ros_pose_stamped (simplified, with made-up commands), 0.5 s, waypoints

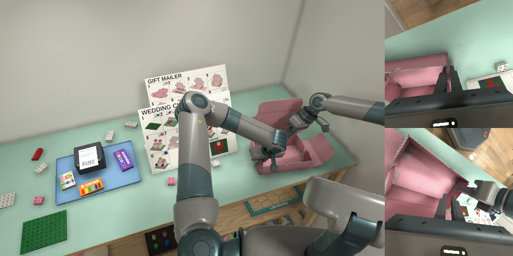R 660 -33 119, -11 48 -87, -64 64 42, 13. L 615 38 35, 35 10 -93, -28 96 0, 10. Base. Camera -167 222 987, 71 10 -70, 13 -99 -1
right_pose: {position: {x: 0.6603, y: -0.0329, z: 0.1187}, orientation: {x: -0.346, y: 0.904, z: 0.249, w: 0.037}}
right_gripper: {position: 0.0131}
left_pose: {position: {x: 0.6149, y: 0.0384, z: 0.0347}, orientation: {x: -0.136, y: 0.973, z: 0.027, w: 0.183}}
left_gripper: {position: 0.0101}
base: {forward: 0.0000, left: 0.0000, turn_left: 0.000}

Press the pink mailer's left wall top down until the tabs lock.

right_pose: {position: {x: 0.6678, y: 0.0491, z: 0.0955}, orientation: {x: -0.107, y: 0.937, z: 0.332, w: 0.029}}
right_gripper: {position: 0.0000}
left_pose: {position: {x: 0.6148, y: 0.0377, z: 0.0319}, orientation: {x: -0.136, y: 0.974, z: 0.025, w: 0.182}}
left_gripper: {position: 0.0090}
base: {forward: 0.0001, left: 0.0000, turn_left: 0.000}
